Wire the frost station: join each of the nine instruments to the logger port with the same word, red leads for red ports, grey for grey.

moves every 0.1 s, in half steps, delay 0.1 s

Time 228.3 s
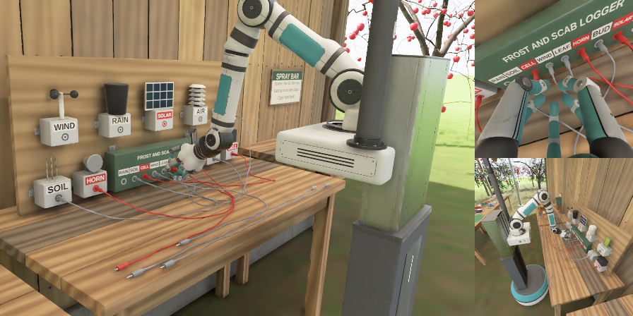C515 R446604606438559552560578482031t500477646i522493647m513519647r486520647l478493647e509469563

R520472374489462468500r500499500
R512482370490458469500
R508490369492456468500
R504496367492454468500
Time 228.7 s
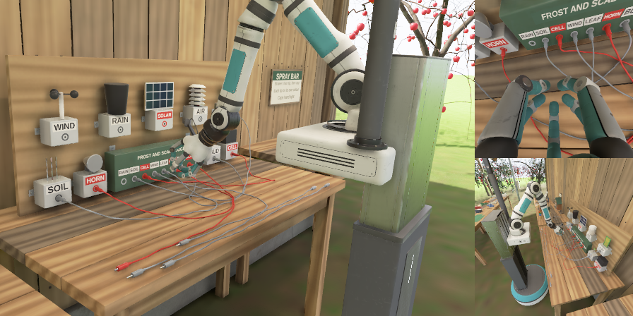C515 R451597579443576531579561496030t500477646i522493647m513519647r486519647l478493647e520454550

R501498367493452470500
R498500366494450471500
R498504369493450472500
R496504373494452474500
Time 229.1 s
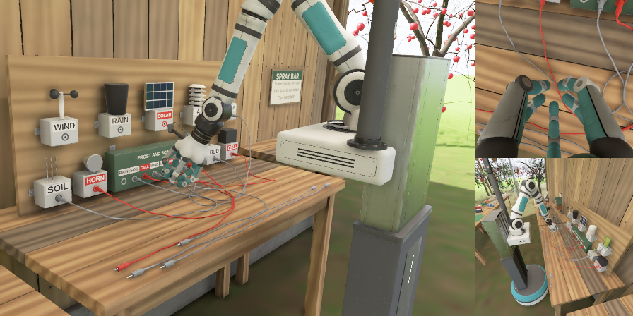C515 R451598550455589510588542524030t500477646i522493647m513519647r486519647l478493647e523450540

R493506379497454474500
R489510380498454476500
R487514384498454478500
R485520388496456480500
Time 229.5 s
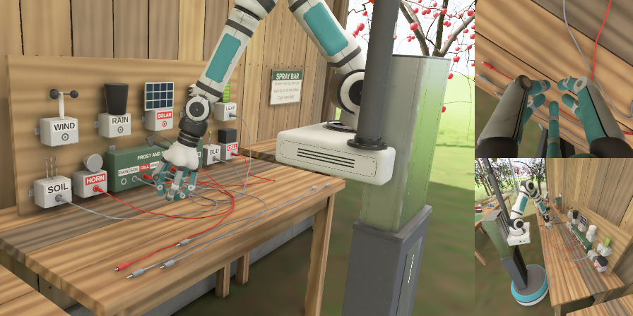C515 R450600524472596495581526552030t500477646i522493647m513519647r486519647l478493647e519452531

R483526395497462481500
R481532404499468486500
R481534420499476493500
R480534436499482498500
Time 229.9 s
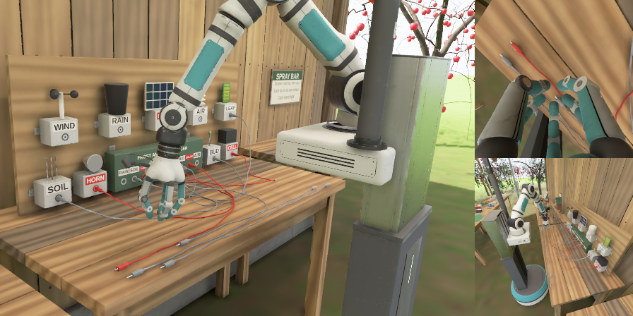C515 R446606501488599489566517573030t500477646i522493647m513519647r486519647l478493647e511461521

R483528454497488500500
R487522469
R493514482498498501500
R498506494
